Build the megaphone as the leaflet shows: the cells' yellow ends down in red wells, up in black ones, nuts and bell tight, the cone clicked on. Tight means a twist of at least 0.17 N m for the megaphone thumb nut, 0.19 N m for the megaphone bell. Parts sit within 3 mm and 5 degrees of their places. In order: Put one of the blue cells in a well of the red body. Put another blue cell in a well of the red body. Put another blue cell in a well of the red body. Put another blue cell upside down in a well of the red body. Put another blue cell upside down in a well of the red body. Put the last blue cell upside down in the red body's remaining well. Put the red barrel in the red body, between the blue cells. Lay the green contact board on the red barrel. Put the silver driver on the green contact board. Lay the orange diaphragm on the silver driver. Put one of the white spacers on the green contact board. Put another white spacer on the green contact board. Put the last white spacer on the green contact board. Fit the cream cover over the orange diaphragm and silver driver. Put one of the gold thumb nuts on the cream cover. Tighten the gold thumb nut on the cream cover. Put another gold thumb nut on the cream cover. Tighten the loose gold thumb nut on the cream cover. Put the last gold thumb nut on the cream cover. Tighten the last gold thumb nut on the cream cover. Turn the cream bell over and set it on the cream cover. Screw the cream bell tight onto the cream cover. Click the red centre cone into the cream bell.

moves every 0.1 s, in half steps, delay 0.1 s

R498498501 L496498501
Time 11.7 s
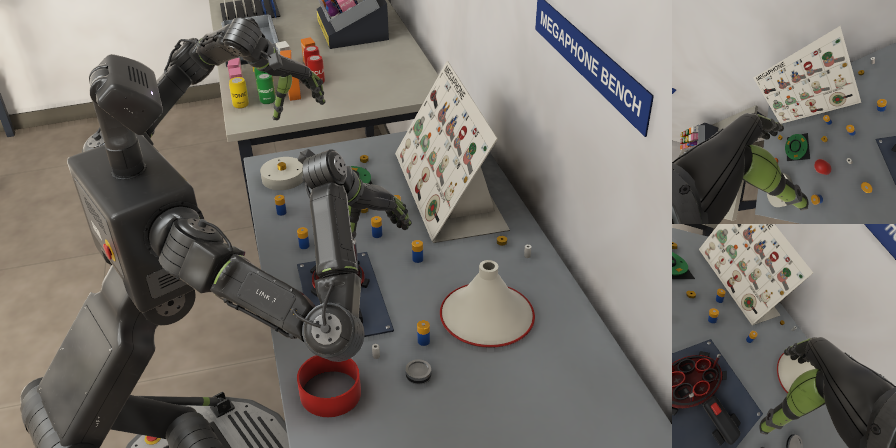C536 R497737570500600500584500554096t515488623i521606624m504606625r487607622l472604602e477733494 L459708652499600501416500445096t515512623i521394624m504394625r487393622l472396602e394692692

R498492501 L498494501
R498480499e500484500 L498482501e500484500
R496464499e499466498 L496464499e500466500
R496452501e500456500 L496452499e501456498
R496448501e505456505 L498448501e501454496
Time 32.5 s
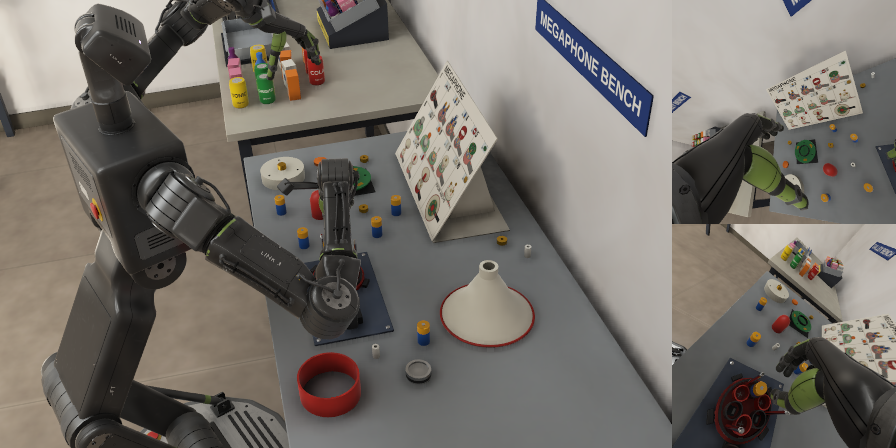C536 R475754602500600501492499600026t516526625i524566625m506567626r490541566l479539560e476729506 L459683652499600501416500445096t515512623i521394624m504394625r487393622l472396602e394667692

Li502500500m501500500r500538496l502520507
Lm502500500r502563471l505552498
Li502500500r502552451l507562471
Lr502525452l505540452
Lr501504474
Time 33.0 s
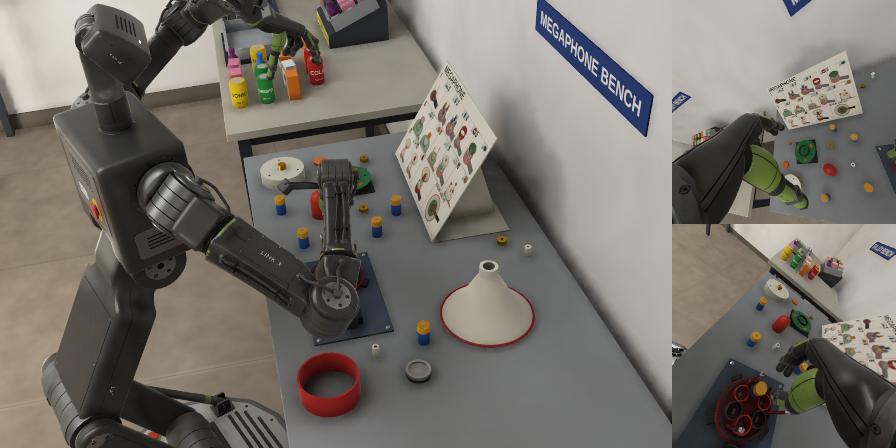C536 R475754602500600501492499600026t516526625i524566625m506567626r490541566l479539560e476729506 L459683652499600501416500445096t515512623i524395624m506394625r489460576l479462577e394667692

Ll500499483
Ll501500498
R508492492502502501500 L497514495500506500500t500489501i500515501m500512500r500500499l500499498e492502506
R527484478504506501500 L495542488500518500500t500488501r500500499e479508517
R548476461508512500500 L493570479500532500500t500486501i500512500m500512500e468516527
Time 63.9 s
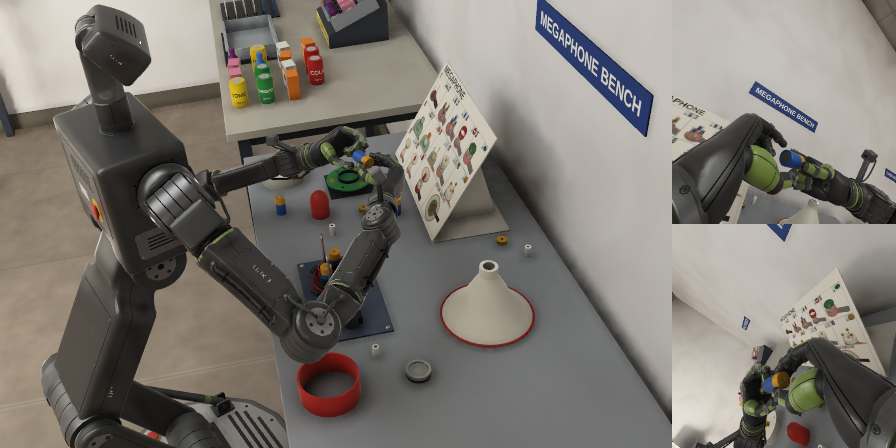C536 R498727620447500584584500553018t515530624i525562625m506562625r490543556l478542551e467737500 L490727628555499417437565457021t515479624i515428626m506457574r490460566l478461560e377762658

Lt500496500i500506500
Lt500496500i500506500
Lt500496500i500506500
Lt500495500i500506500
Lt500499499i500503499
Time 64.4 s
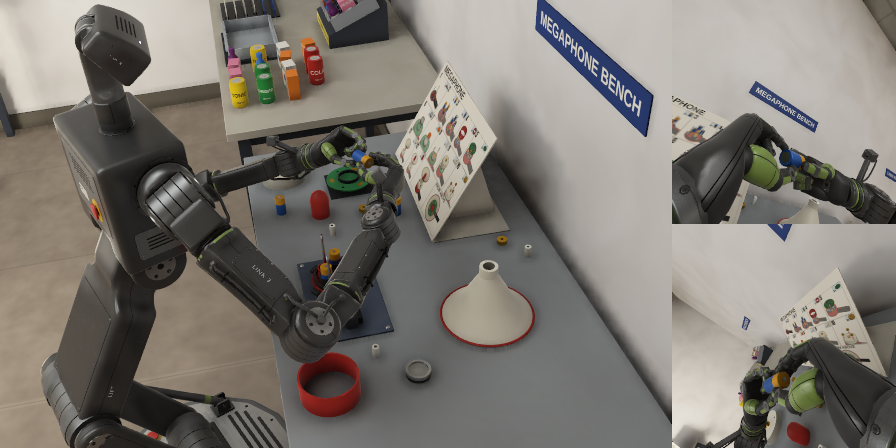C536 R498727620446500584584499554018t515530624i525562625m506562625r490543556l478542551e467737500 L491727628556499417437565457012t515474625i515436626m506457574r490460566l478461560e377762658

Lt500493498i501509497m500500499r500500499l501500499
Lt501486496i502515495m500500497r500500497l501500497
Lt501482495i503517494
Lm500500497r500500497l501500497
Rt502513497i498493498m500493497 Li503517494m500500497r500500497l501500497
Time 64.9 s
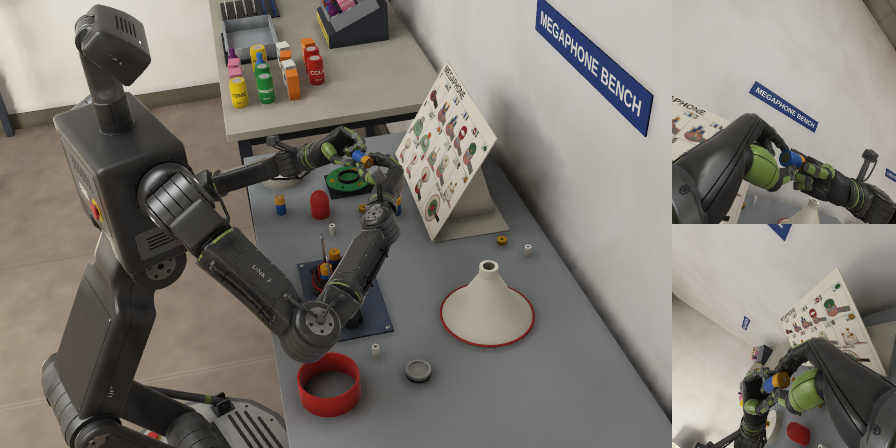C536 R498727620446500584584499554018t515530624i525562625m506562625r490543556l478542551e467737500 L491727628556499417437565457010t515473624i515438625m506456571r490460563l479461557e377762657

Rt501504499i499498499m500498499 Lm500500497r500500497
Rt500499500i500501500m500501500 Lm500500497r500500497l500500498
Rt500497500i501503500m500503500
Rt500496500i500505500m500505500 Lt502483495m500500497r500499497l500500498
Rt501493500i500508500m500509500r500500503l500498503
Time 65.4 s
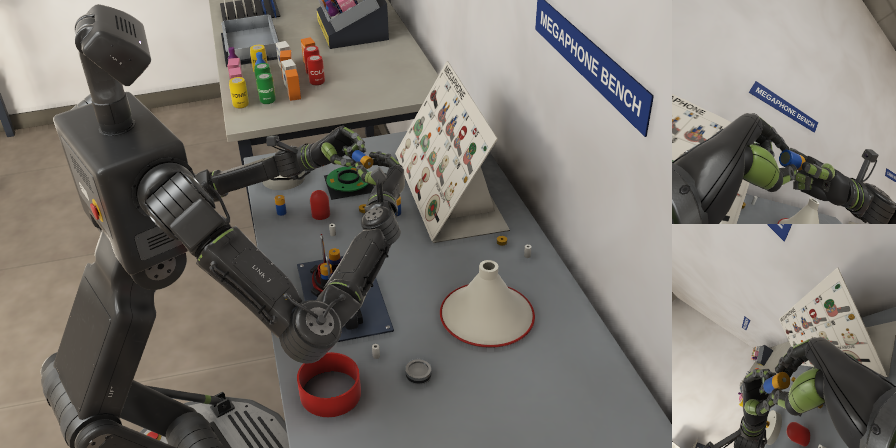C536 R498727620447500584584499553025t515526624i525566625m506566625r490543556l478542551e467737500 L490727628556499417437565457011t515473624i516438625m506456567r490460559l479460554e377762657

Rt500496500i499506500m500507500r500499504 Lm500500497l500499498
Rt500498500m500503500r500498507l501498506
Rr500499504l500500504 Lm500499498r499499499
Rr500500503l500500502
R499496498r500500502l500500502 Lm500499499r500499499l500499499
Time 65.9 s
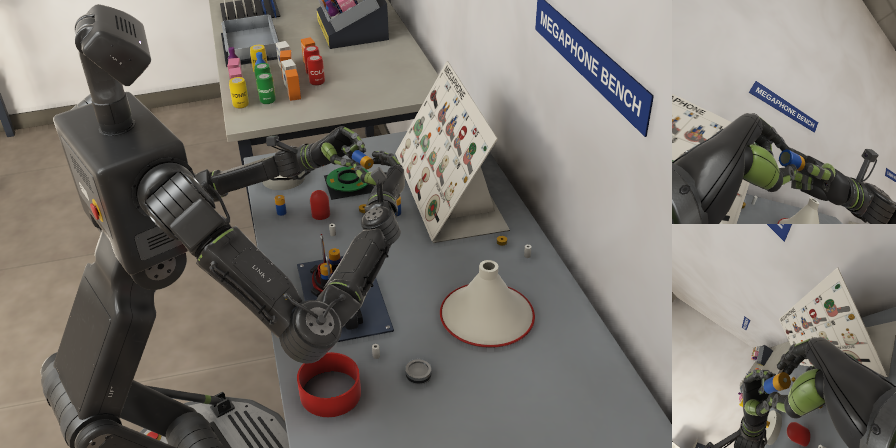C536 R498727620447500584584499553035t515522624i524572625m506571625r490541563l478540557e467737500 L490727628556499417437565457011t515473624i516438625m507455563r490459557l479459552e376762658

R506496485r500500502
R517498469r500500502
R523498463l501500501 Lr499499499
R520496464r500499501
R510498478
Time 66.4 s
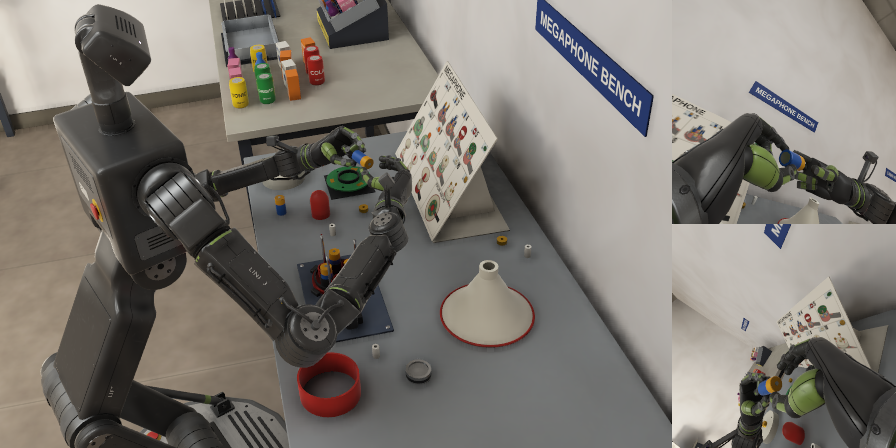C536 R502727612446500584584500554035t515522624i524572625m506571625r490541565l479540559e464737497 L490727628556499417437565457011t515473624i516438625m507455563r490458556l478459551e377762658

R502498492l500499501
hold
hold
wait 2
R510500472487500486500 L493498488515510500500
R522502442474500474500 L488500474532518498500e514468556
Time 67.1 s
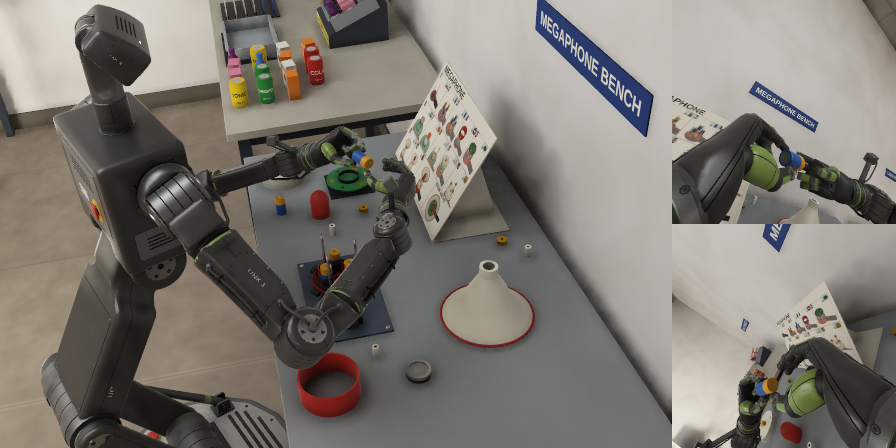C536 R503727611446502584584499554035t515522624i524572625m506571625r490540566l479539560e464735495 L490728628555500416436565458011t515473624i516438625m507455563r489457556l478459551e377761660

R533502418462502463500 L487500463545526496500e525452569
R539504403454502456500 L485500455553532496500
R541506395451500453500 L485500450557534497500
R539508396451500453500 L483504450557534497500
R539508396451502451500 L483504450559534495500
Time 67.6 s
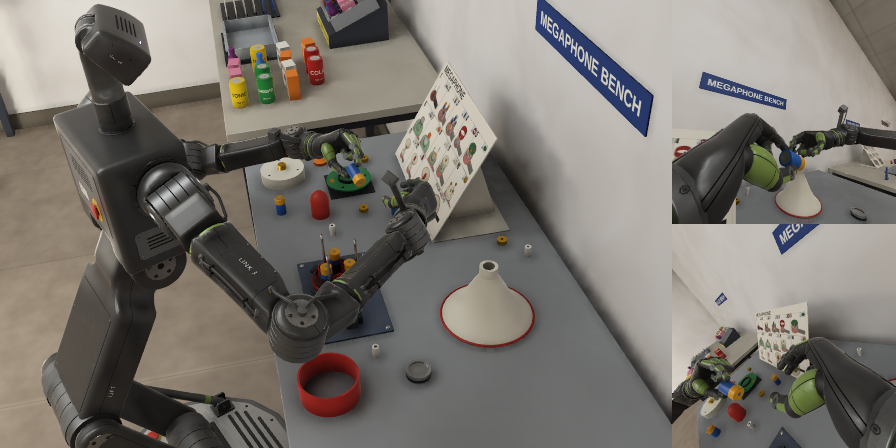C536 R514731586458552574583488555035t515522624i524572625m506571625r490540566l479539560e463710479 L486730616532539413434574509011t515473624i516438625m507455563r489457556l478458551e386746677

R539508396451502451500 L483502448559534495500
R536510398451500453500e482380476 L482504445559534495500
R536510400449500453500e478384488 L482506443557534495500
R537510400451502453500 L482506443557534497500
R534512406454502456500 L482508445559534497500e572414480
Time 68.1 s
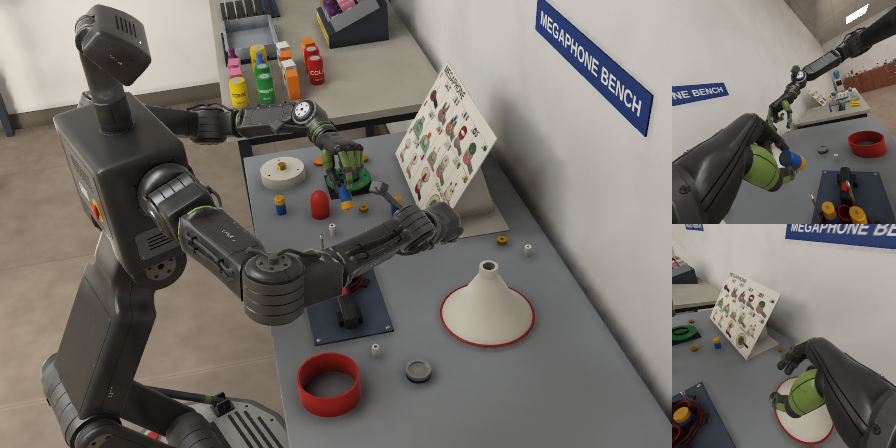C536 R527735556493591540576479561035t515522624i524572625m506571625r490540566l479539560e457679473 L482734602510580441449555566011t515473624i516438625m507455563r489457556l478458551e403725681

R525510422462500463500 L480510443559534495500t503483495e571412468
R517506446472500474500 L480514443557534495500e569420452
R507502473485500486500 L480530443555534496500e565434437
L479544447551530495500e555442434
L486558467532518496500e532462457
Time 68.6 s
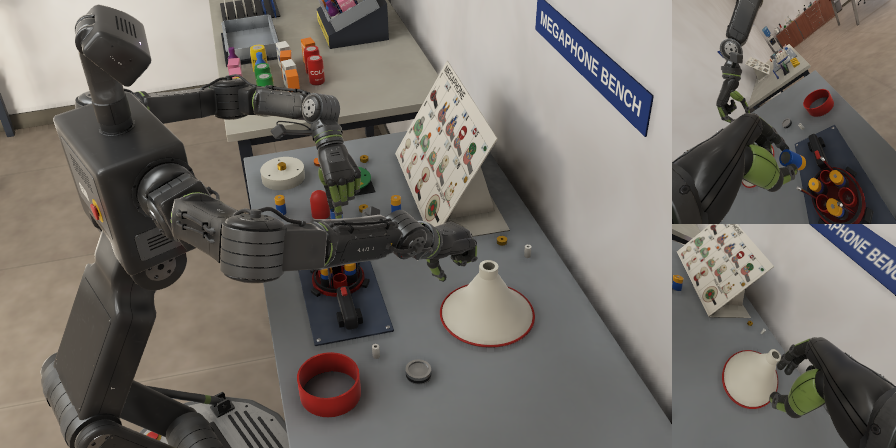C536 R534738540517597515571477566035t515522624i524572625m506571625r490540566l479539560e454668474 L477742589501599489477511597011t516473624i516438625m507455563r489457556l478458551e421705668

L493570488513506499500
L496568501
R497496503 L496554501
L496530501
hold
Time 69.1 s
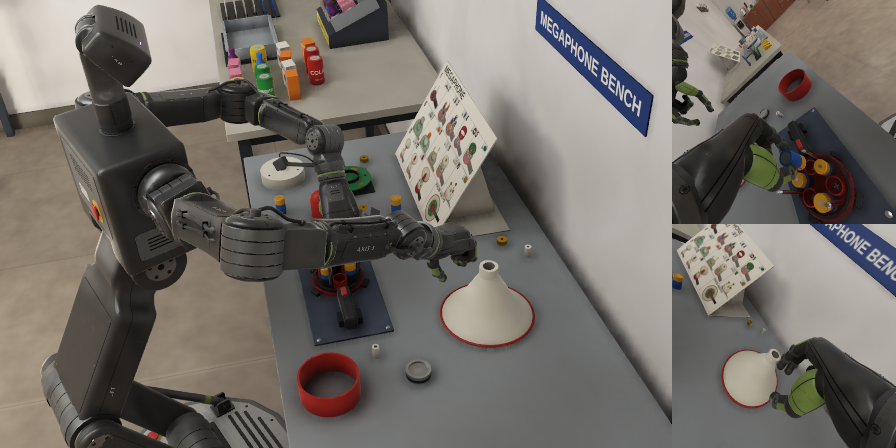C536 R534738540517597515571477566035t515522624i524572625m506571625r490540566l479539560e454668474 L476759587501600499482501598011t516473624i516438625m507455563r489457556l478458551e421709665

hold
hold
hold
hold
L498498501
hold
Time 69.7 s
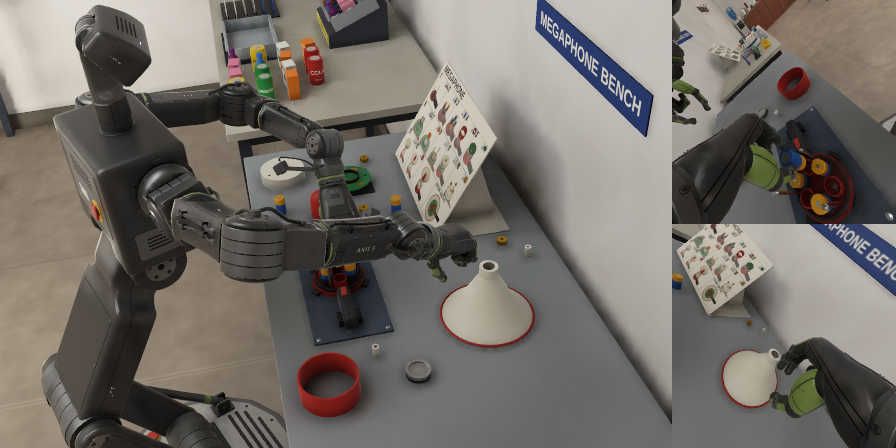C536 R534738540517597515571477566035t515522624i524572625m506571625r490540566l479539560e454668474 L476759586501600499482501598011t516473624i516438625m507455563r489457556l478458551e421709665

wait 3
L498500501
L499504502
L499508502501500498500
L499508502
L499508502
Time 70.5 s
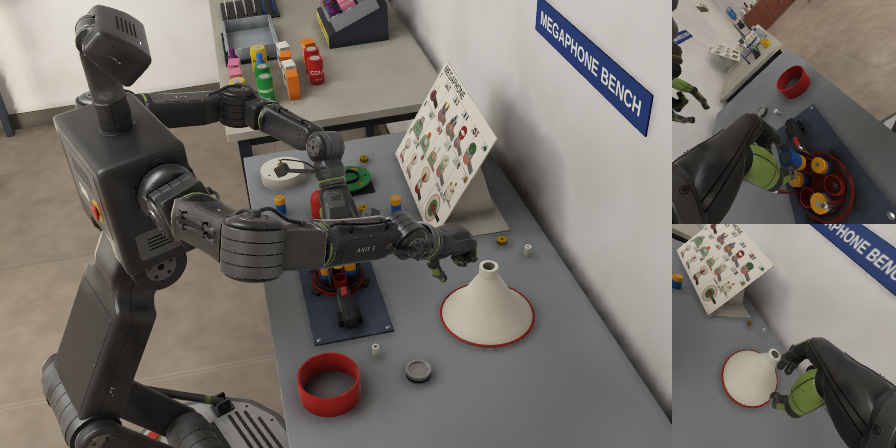C536 R534738540517597515571477566035t515522624i524572625m506571625r490540566l479539560e454668474 L476761587502600499482501598011t516473624i516438625m507455563r489457556l478458551e421711665

L498508501
L496508501
L498510501t501483496
L498510501
L496508499
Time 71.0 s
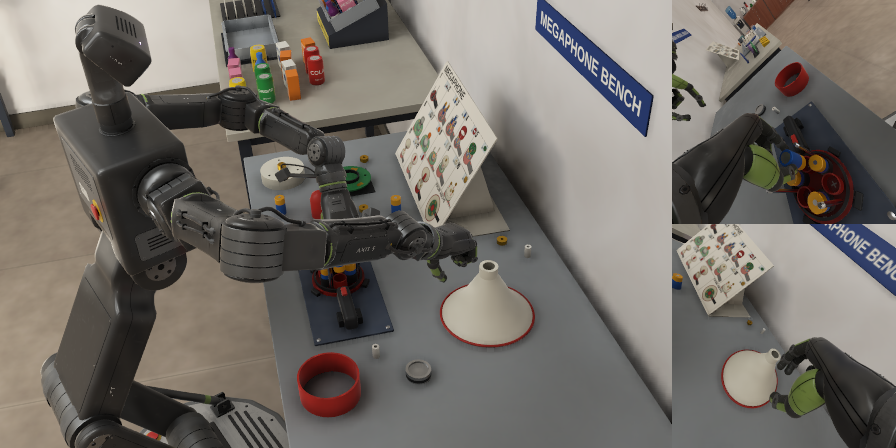C536 R534738540517597515571477566035t515522624i524572625m506571625r490540566l479539560e454668474 L477764587502600499482501598011t516473624i516438625m507455563r489457556l478458551e421712664

L496508499
L498508499
L498508501
L498508501
L498510501
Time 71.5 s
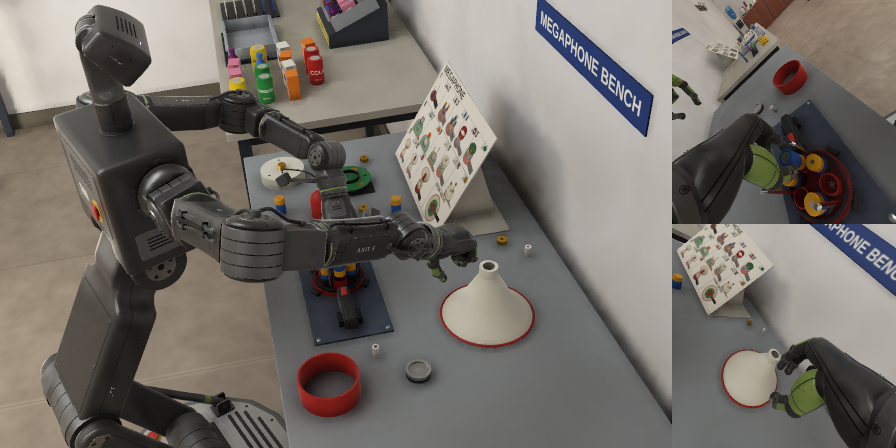C536 R534738540517597515571477566035t515522624i524572625m506571625r490540566l479539560e454668474 L477767587502600499482501598011t516473624i516438625m507455563r489457556l478458551e420714664

L498510499
L496508499
L496508501
L498508501
L498510501
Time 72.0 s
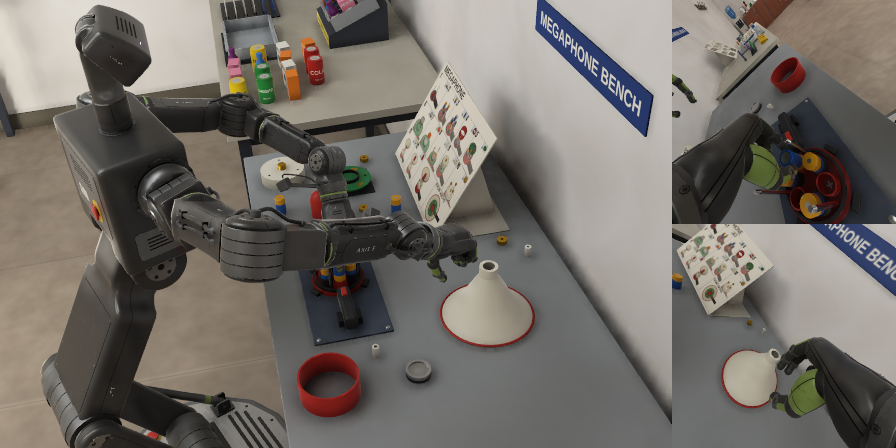C536 R534738540517597515571477566035t515522624i524572625m506571625r490540566l479539560e454668474 L477770587502600499482501598011t516473624i516438625m507455563r489457556l478458551e420716663

L498510501e504500495
L498510501
L498508499
L496508499
L496508501
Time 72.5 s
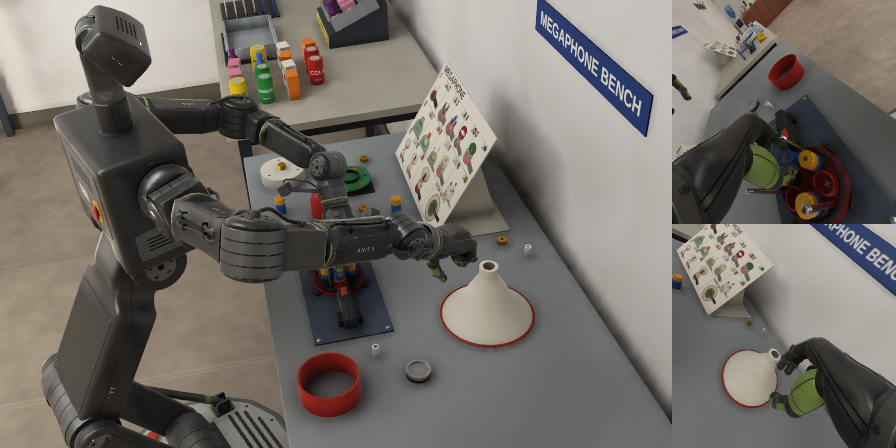C536 R534738540517597516571477566035t515522624i524572625m506571625r490540566l479539560e454668474 L477773587502600499482501598011t516473624i516438625m507455563r489457556l478458551e420717663

L498508501
L498506501
hold
L498502501
hold
hold
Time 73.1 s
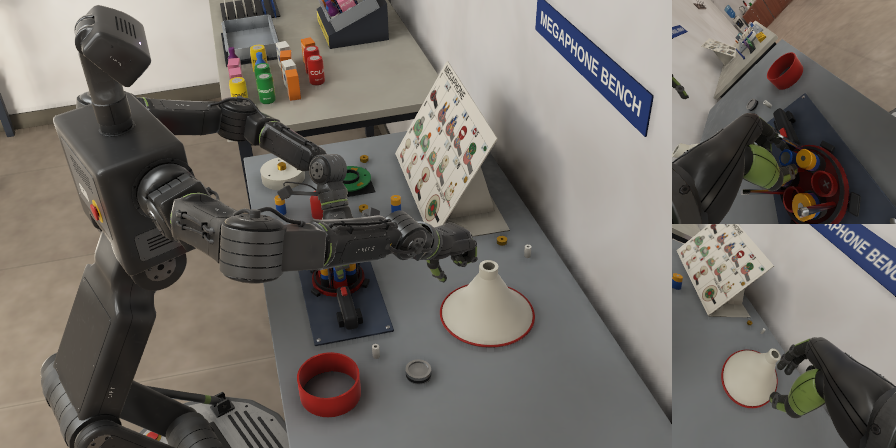C536 R534738540517597515571477566035t515522624i524572625m506571625r490540566l479539560e454668474 L477775586502600499482501598011t516473624i516438625m507455563r489457556l478458551e420718662

L498498501
hold
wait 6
Lt500488497i502512496
L498500501t500496499i500504499
L498502501t500501500i500499500
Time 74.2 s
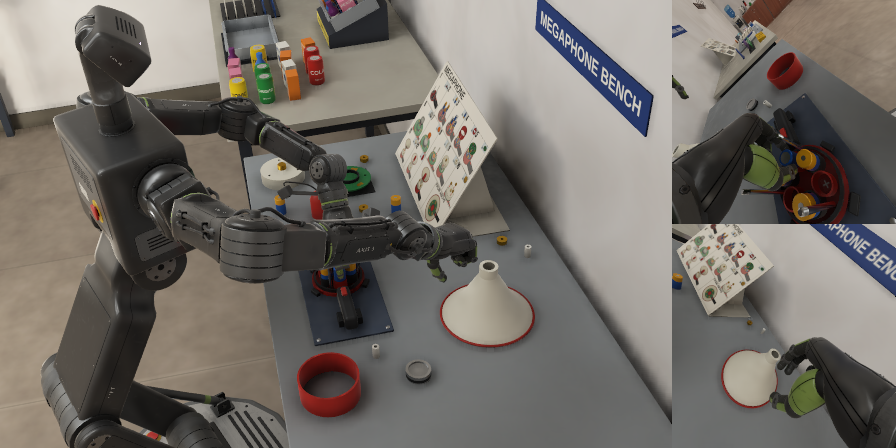C536 R534738540517597515571477566035t515522624i524572625m506571625r490540566l479539560e454668474 L477774586502600499482501598011t516473624i516438626m507455563r489457556l478458551e420718663

Lt500504500i500497500
hold
hold
L496492501t500499500
L496474501i500498500m500501504r500502503l500501501
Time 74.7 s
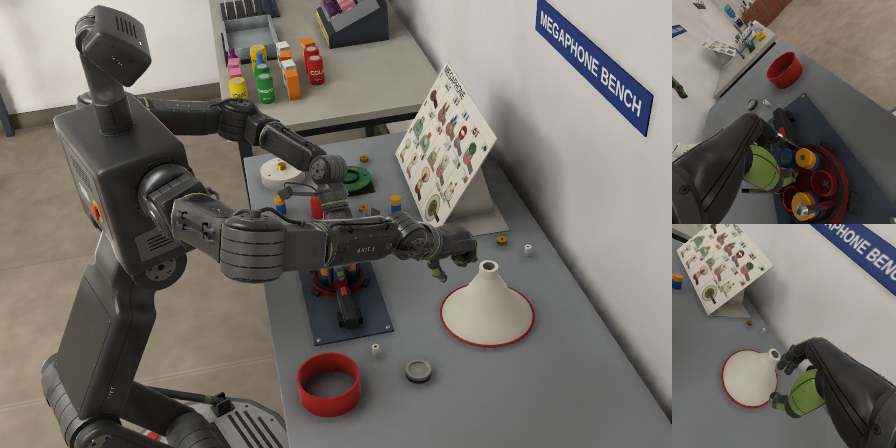C536 R534738540517597515571477566035t515522624i524572625m506571625r490540566l479539560e454668474 L477775587502600499482501598017t515476624i516434626m507455563r489457556l478458551e420718663

L498452499t500498500m500502507r500502506l501502505
L498436499m500501507
L496432501m500502504
L496436501i499500500m500501503r500500502l500500502
L498446501m500500502r500500502e508468500
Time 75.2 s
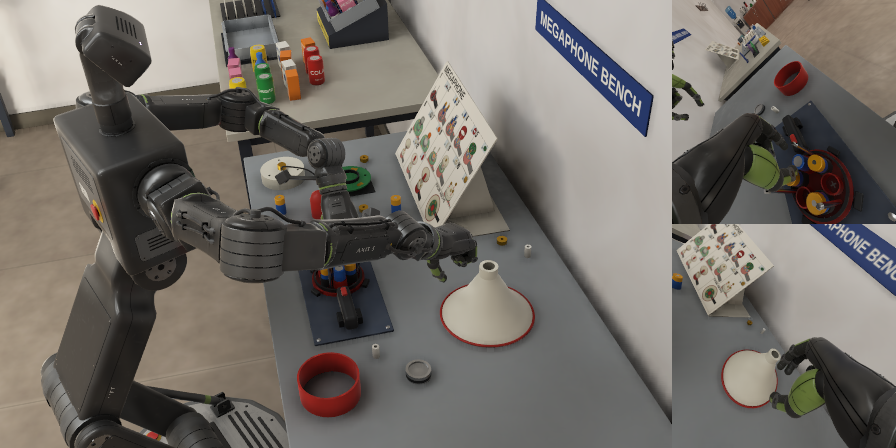C536 R534738540517597515571477566035t515522624i524572625m506571625r490540566l479539560e454668474 L477761587502600499482501598014t516474624i516432626m507457571r490459562l479461556e421710665

L498468499m500500502l500500502
Lm500499502r500500502
L496498499r500500502l501500502
Lr500500502
hold
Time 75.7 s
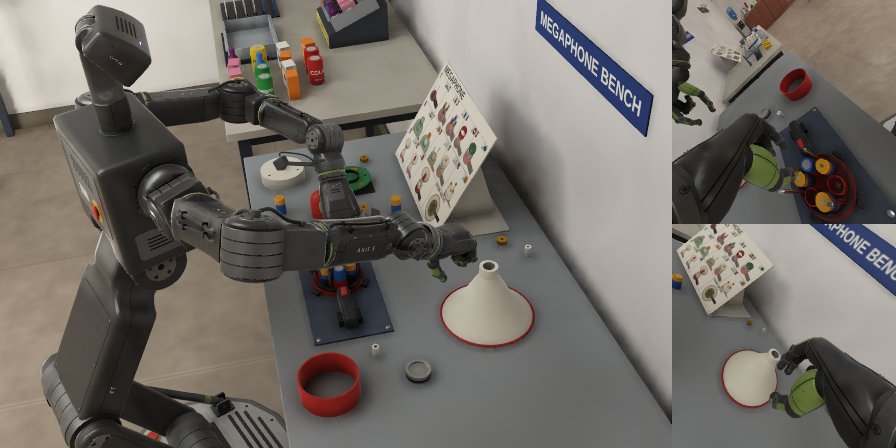C536 R534738540517597515571477566035t515522624i524572625m506571625r490540566l479539560e454668474 L476756587502600499482501598015t516474624i515432626m507457574r490459565l479461559e422708665

Ll500500501
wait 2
Lt499500500
Lt499504501i501494501m499500506
Lt499516502i501483502m499497522
Lt500528501i504473501m498470545
Lt501530498i506474498m497447543
Lt501522496i506480496m501448525
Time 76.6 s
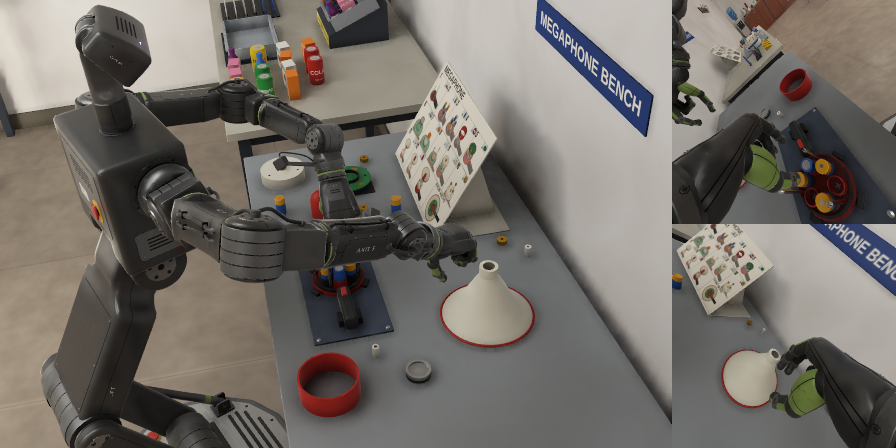C536 R534738540517597515571477566035t515522624i524572625m506571625r490540566l479539560e454668474 L476756587502600499482501598055t515496627i517409628m504442612r490459566l478461560e422708665

Li505490497m503465506
Lm502484500
hold
hold
hold
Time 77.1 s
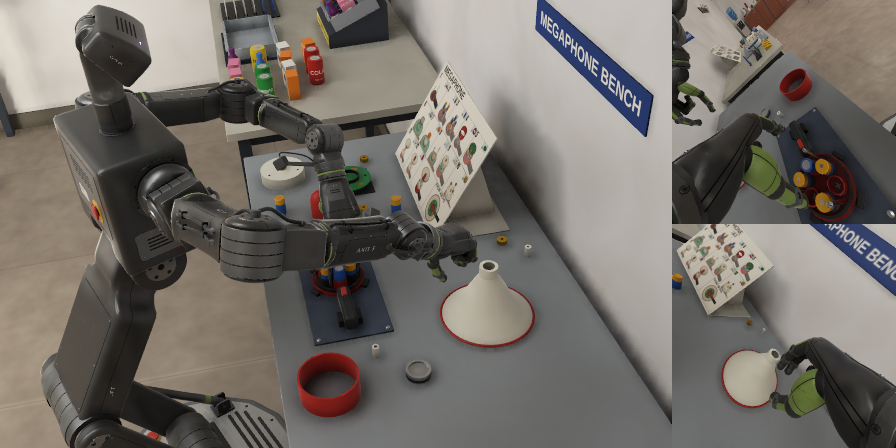C536 R534738540517597515571477566035t515522624i524572625m506571625r490540566l479539560e454668474 L476756587502600499482501598096t515512623i523398626m506394626r490459566l478461560e422708665

hold
L498496506500498500500t500498501i500499500m500501500
L510488525500486500500t500482502i500509500m500511500
L522480549500470500500t500483502
L535484576500452500500i500509499m500511500
L545490593500440500500t499491499i501509499m500511499e475478545
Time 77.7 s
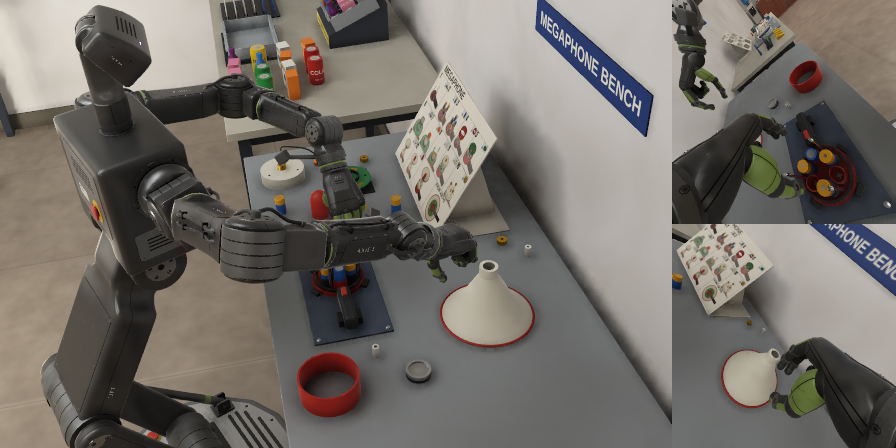C536 R534738540517597516571477566035t515522624i524572625m506571625r490540566l479539560e454668474 L482753596502600500461501592074t516495625i523408626m506405626r490459566l478461560e418705671

L549496602498436499500t499490500i500511500m500512500e473476545
L551498603498436501500t500490500i500512500m500512500
L550500605499434502500t500496500i500505500m500506500
L551500603502434501500t500498500i500504500m500505500
L551504603502434501500t500501500i500501500m500501500
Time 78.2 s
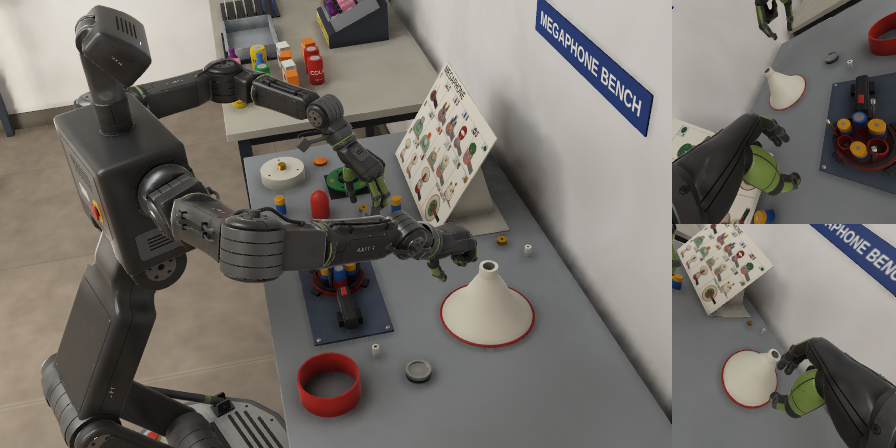C536 R534738540517597515571477566035t515522624i524572625m506571625r490540566l479539560e454668474 L496753625500600500415500553050t515485625i524421625m506420625r490459566l478461560e412700681

L551506603500434500500t500495499i500504499m500503499r500500499l501500499
L550512605500434500500t500498500i500501500m500501500r501500500l501500500e506494493
L549522602500436500500t501492499i500504500m500505500r500500499l500500499e510498486
L544544591500442500500t500501500i500499500m500501500r500500501l500500501e517514476
L534566572499452502500i500499500
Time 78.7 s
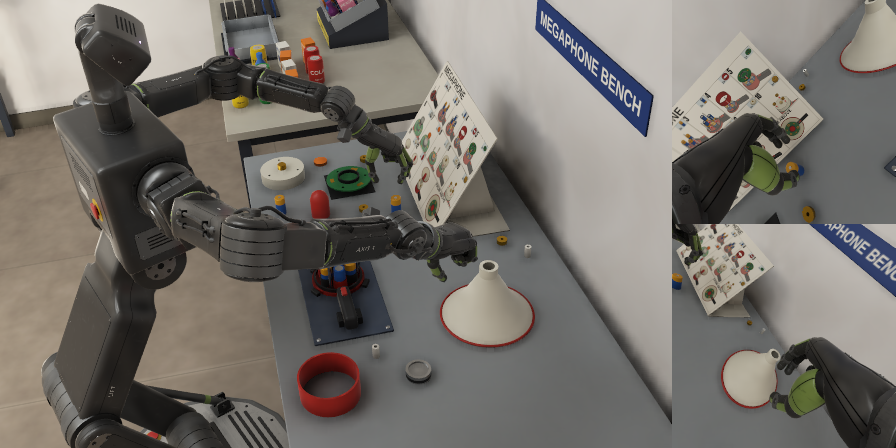C536 R534738540517597515571477566035t515522624i524572625m506571625r490540566l479539560e454668474 L510760652500600499400500496040t515480624i523425625m506424625r490459565l479461559e414700679

L520566541500472500500
L505560514502490499500
L498536501502498499500
hold
hold
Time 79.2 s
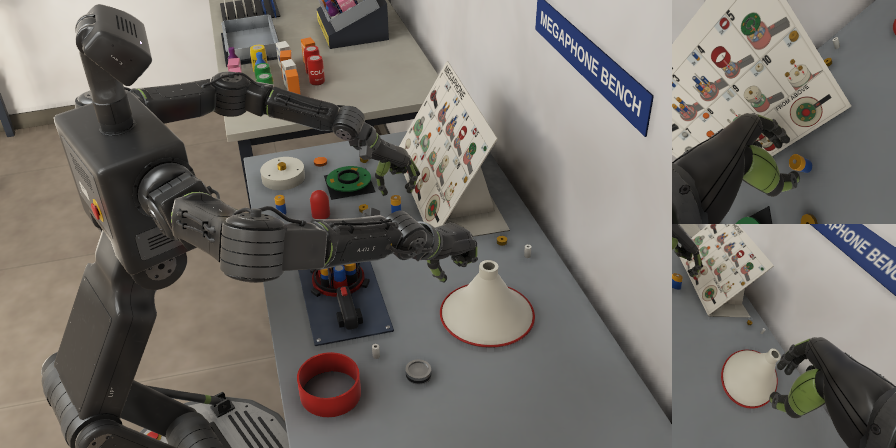C536 R534738540517597515571477566035t515522624i524572625m506571625r490540566l479539560e454668474 L513772658500600500402500482045t515483624i524423625m506423625r490459566l479461560e416707674

hold
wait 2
L496514499t500495500i500504500m500504500
L494530500499498502500
L494534500t500495500i500505500m500504500
L496528499t500496500i500504500m500504500
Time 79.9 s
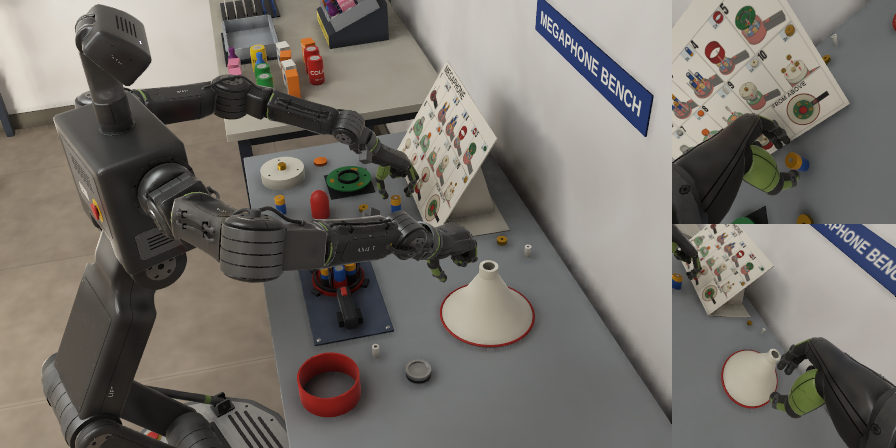C536 R534738540517597515571477566035t515522624i524572625m506571625r490540566l479539560e454668474 L512776658499600500402499482037t515479624i524427625m506427625r490459566l479461560e416710673

L496516499t500496500i500504500m500504500
Lt500496500i500504500m500504500
Lt500496500i500504500m500504500
Lt500496500i500504500m500504500
L498498501t500496500i500504500m500504500
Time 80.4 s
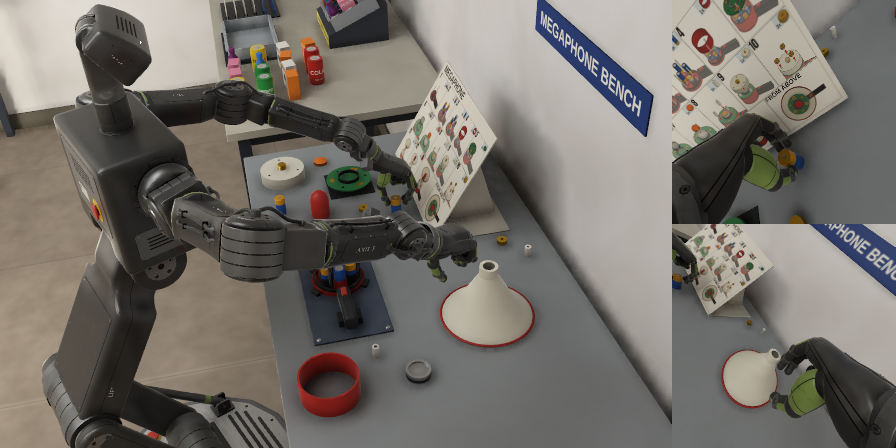C536 R534738540517597515571477566035t515522624i524572625m506571625r490540566l479539560e454668474 L512779657499600500402499482026t515474624i523433625m506433625r490459566l479461560e416711672

Lt500496500i500504500m501504500
Lt500498500i500504500m501504500
Li501500500m500499500
Lt500492498i500502499m499502499r500500499l500500499
Lt501485496i499505498m499505498r500500497l500500497
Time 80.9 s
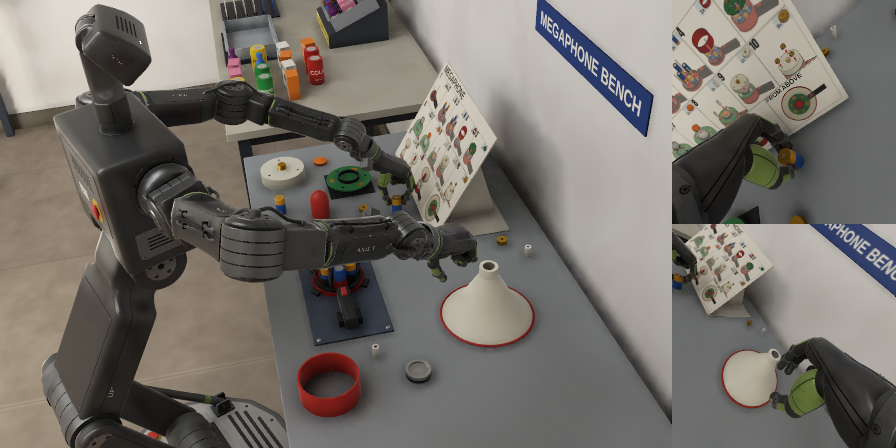C536 R534738540517597515571477566035t515522624i524572625m506571625r490540566l479539560e454668474 L512779658499600500402499482021t515472625i524436625m506435625r490459566l479461560e416711672

Lt502482494i498508497m500508497l501500497
Lt502484495r500500497
Li499509498m500508497r500500497l501499497
Rt500497501i499505502m500496498
Rt500486502i497516502m499483487 Lr500500497l500500498
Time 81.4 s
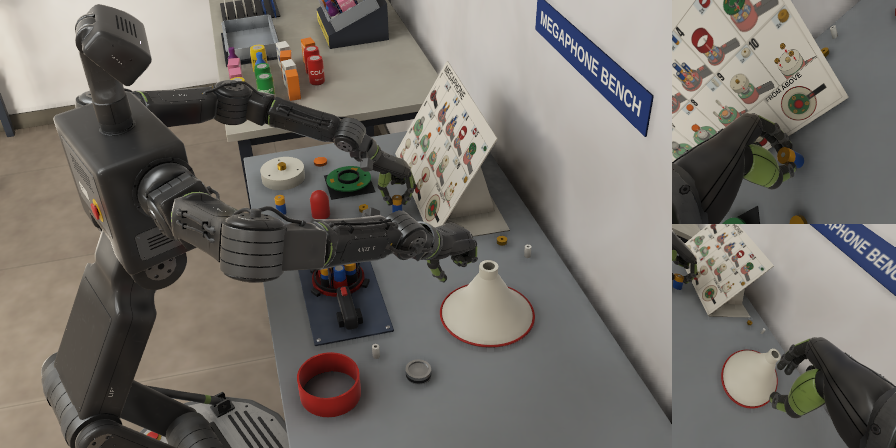C536 R534738540517597515571477566035t515522624i524572625m506571625r490540566l479539560e454668474 L512779658499600500402499482018t516469624i524436625m506436625r490459562l479460556e416712672

Rt500475501i495525501m499474469 Lr500499497l500500498
Rt500473498i493525497m500478460
Rt500480497i494517496m501491469 Lr500499497l500499498
Rm501499481
Rm501500492
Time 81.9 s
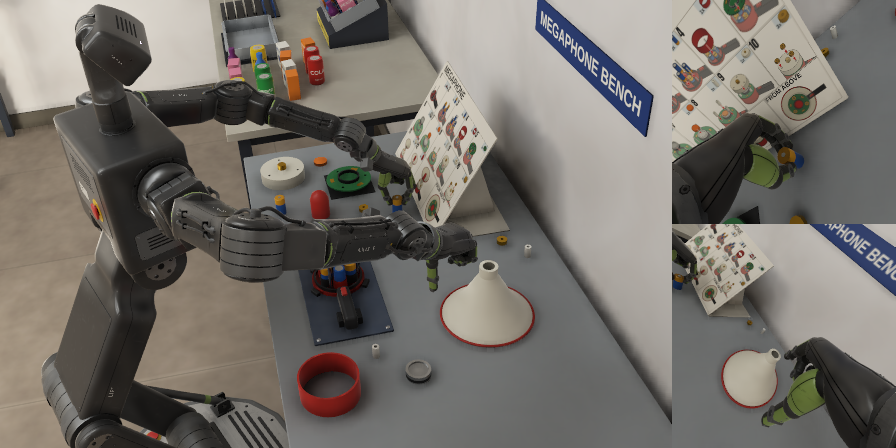C536 R534738540517597515571477566068t515490624i516602625m506544581r490540566l479539560e454668474 L512779658499600500402499482018t516469624i524437625m506436625r490459558l479459553e416712672

Rm500500496 Li498509497r500499499l500499499
R495496505502500501500t500508501i500494501 L496494501
R485488525513496506500t500516501i500489501 L496470501
R474480551526490511500t500515501i500487501 L496440501498500499500e500468515
R462472577537484516500t500512500i500487500 L490414499488496497500e490454530
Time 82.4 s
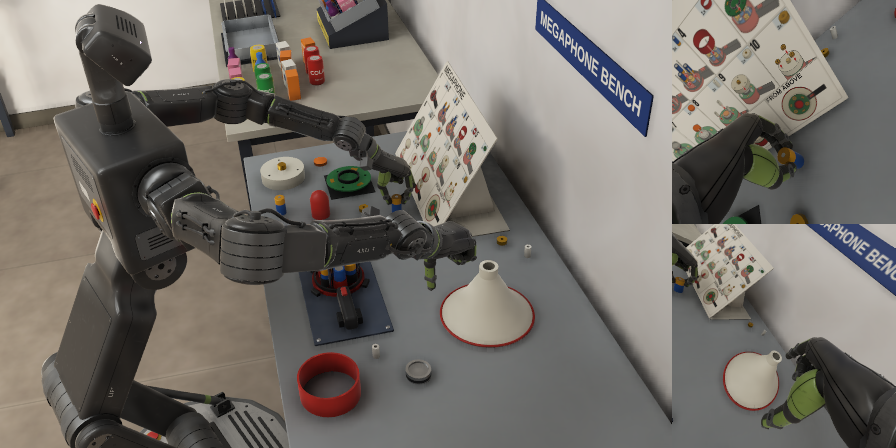C536 R532737544514597522571475566055t515500624i515596625m506544575r490540566l479539560e453674472 L512776658499600500402499482018t516470624i524437625m506436625r490458556l478458551e416708674

R454466593547480519500t500511500i500487500 L479402501476490498500
R451464603552480520500t500507500i500495500 L466402503460482495500
R451466605552480522500t500505500i500495500 L452414501446476494500
R453466605552478522500t500504500i500495500m500500499 L446422502438472493500
R453466605552478520500t500501500i500497500 L446430500435472495500e433508554
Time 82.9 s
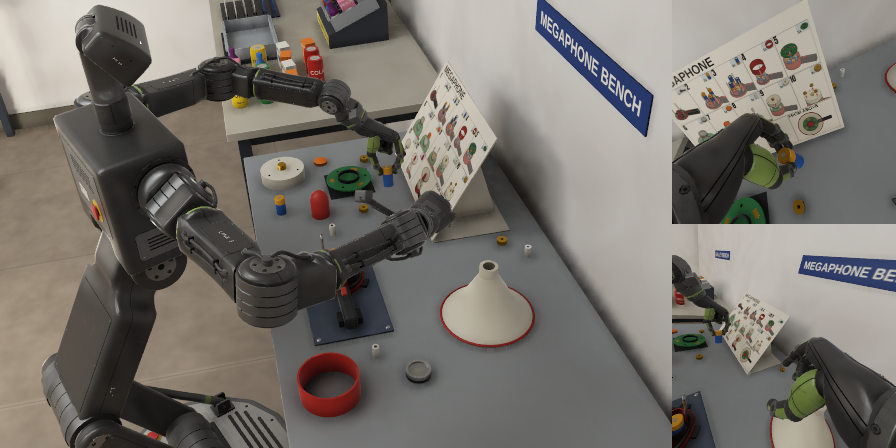C536 R519728571489578562565459564036t515512624i515582625m506544575r490540566l479539560e459692473 L504752656506594467405495468018t516470624i524437625m506436625r490458556l478458551e402703690

R453468605551480520500t500505500i500494500l500500499e539594540 L449432498435472495500e431510548
R451470605550480522500t500499500i500501500l501500500e533624553 L447434496436472493500
R451472603550480522500m500500501e524648571 L445438495438472493500
R453472605551480520500e512662594 L445442495438474493500
R450472609549482519500i500501500e498662620 L445440495436474493500
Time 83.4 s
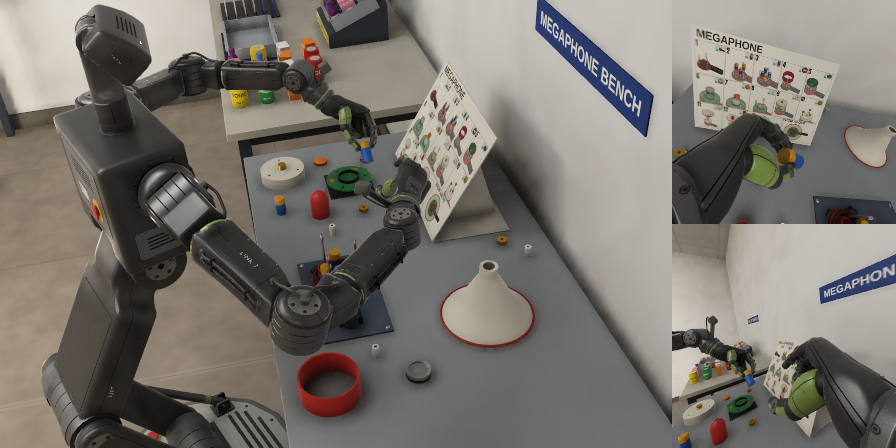C536 R506719601462537585562443553033t515514624i515580625m506544574r490540566l479539559e467726490 L491733654527560425416477451018t516470624i524437625m506436625r490458556l478458551e382707701

R448474608545482518500e483648638 L446442494436472493500
R446478606537486516500e474620642 L446444492438474493500
R448484598528490512500e472584627 L449446490441476494500
R457490575515494506500 L459456491454480496500
R465496551 L469466492466486497500
